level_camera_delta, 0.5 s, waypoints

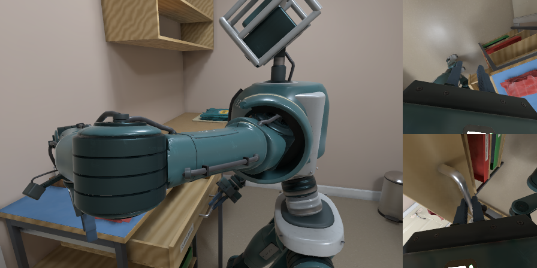R 37 589 948, -74 61 -27, 66 72 -19, 12. L -256 349 470, 0 100 1, -56 0 83, 34. Base. Camera 1303, -1 27 96, 100 2 0

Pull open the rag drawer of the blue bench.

R518500493500499499488 L501500500 B500500500
